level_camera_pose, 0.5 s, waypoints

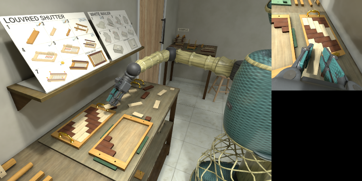R -141 516 826, -57 74 -36, -54 -1 84, 32. Camera 634, 0 47 88, 100 0 0
R465629457443574464446499584032

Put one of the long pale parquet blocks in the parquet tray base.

R473633427463575445417499555000
